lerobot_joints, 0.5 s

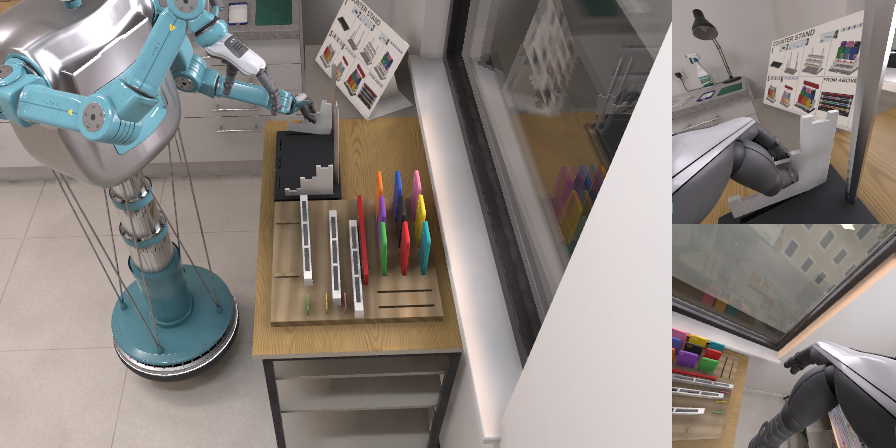R joints 95 6 -42 74 41 -114 42, 539 -73 672, 0 0 -100, 100 0 0, 96, tips 15 -12 123, 21 106 124, 4 106 125. L joints -3 12 18 78 -35 -66 125, 316 559 83, 40 26 -88, 50 -87 -3, 1, tips 16 -38 124, 22 -54 125, 4 -54 125. Torso joints 525. Base. Camera 1171 -928 1466, -31 59 -75, 89 46 0
{"right_j1.pos": 94.7, "right_j2.pos": 5.6, "right_j3.pos": -41.9, "right_j4.pos": 74.2, "right_j5.pos": 41.1, "right_j6.pos": -114.4, "right_j7.pos": 42.4, "right_grip.pos": 100, "right_thumb_x.pos": 15.0, "right_thumb_y.pos": -12.0, "right_thumb_z.pos": 123.1, "right_index_x.pos": 21.2, "right_index_y.pos": 105.6, "right_index_z.pos": 124.3, "right_middle_x.pos": 4.0, "right_middle_y.pos": 106.3, "right_middle_z.pos": 125.3, "left_j1.pos": -3.2, "left_j2.pos": 12.3, "left_j3.pos": 17.7, "left_j4.pos": 77.6, "left_j5.pos": -34.7, "left_j6.pos": -66.0, "left_j7.pos": 124.9, "left_grip.pos": 1, "left_thumb_x.pos": 16.1, "left_thumb_y.pos": -38.0, "left_thumb_z.pos": 123.6, "left_index_x.pos": 22.1, "left_index_y.pos": -53.6, "left_index_z.pos": 125.1, "left_middle_x.pos": 3.9, "left_middle_y.pos": -53.9, "left_middle_z.pos": 125.1, "t1.pos": 524.7, "forward.pos": 0.0, "left.pos": 0.0, "turn_left.pos": 0.0}

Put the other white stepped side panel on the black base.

{"right_j1.pos": 94.6, "right_j2.pos": 5.6, "right_j3.pos": -41.9, "right_j4.pos": 74.1, "right_j5.pos": 41.1, "right_j6.pos": -114.3, "right_j7.pos": 42.3, "right_grip.pos": 100, "right_thumb_x.pos": 15.0, "right_thumb_y.pos": -12.0, "right_thumb_z.pos": 123.1, "right_index_x.pos": 21.2, "right_index_y.pos": 105.6, "right_index_z.pos": 124.3, "right_middle_x.pos": 4.0, "right_middle_y.pos": 106.3, "right_middle_z.pos": 125.3, "left_j1.pos": -6.7, "left_j2.pos": 12.7, "left_j3.pos": 12.3, "left_j4.pos": 73.8, "left_j5.pos": -44.2, "left_j6.pos": -59.5, "left_j7.pos": 144.0, "left_grip.pos": 0, "left_thumb_x.pos": 18.4, "left_thumb_y.pos": -55.8, "left_thumb_z.pos": 116.6, "left_index_x.pos": 20.1, "left_index_y.pos": -41.3, "left_index_z.pos": 119.4, "left_middle_x.pos": 4.7, "left_middle_y.pos": -48.3, "left_middle_z.pos": 122.1, "t1.pos": 525.0, "forward.pos": 0.1, "left.pos": -0.1, "turn_left.pos": 0.0}
